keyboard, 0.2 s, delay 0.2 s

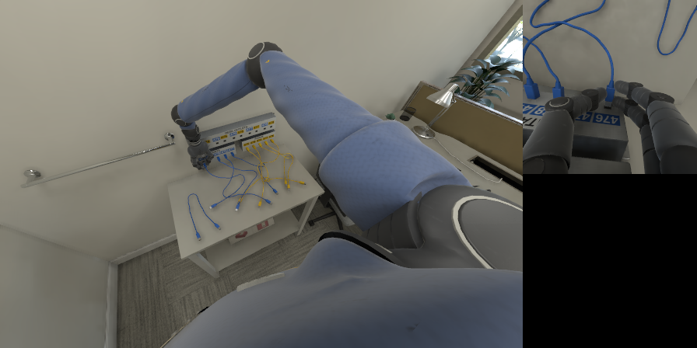R -342 782 702, -1 100 6, -86 2 -52, 9, tips 0 -16 176, 15 16 177, -15 15 178. Base. Head -27 51. Camera 919, 0 78 63, 100 0 0

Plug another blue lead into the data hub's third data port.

> a1 r1 w5 q2 x9
